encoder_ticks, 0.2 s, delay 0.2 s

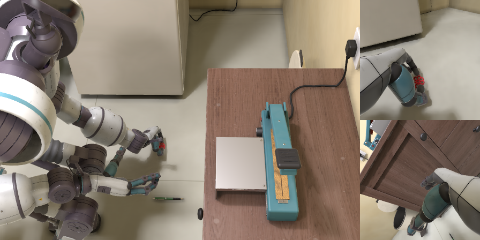R joints -16 11 -20 141 -17 -14 100, 362 -6 600, 52 83 -22, 79 -56 -24, 119, tips 21 -14 152, 30 130 154, 6 130 155. L joints 19 12 1 64 -46 -41 142, 351 495 37, 35 4 -94, 9 -100 0, 19, tips 25 -30 134, 26 -83 135, 9 -55 80. Torso joints 220. Camera 616 -901 1879, -8 64 -76, 100 6 -5
1864,2175,1816,3647,1851,1890,3191,119,21,-14,152,30,130,154,6,130,155,2262,2186,2064,2774,1519,1587,3659,19,25,-30,134,26,-83,135,9,-55,80,220

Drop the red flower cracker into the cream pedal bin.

1864,2175,1816,3647,1851,1889,3190,119,21,-14,152,30,130,154,6,130,155,2184,2215,2068,2985,1634,1492,3541,4,24,-33,132,27,-78,133,9,-56,79,220
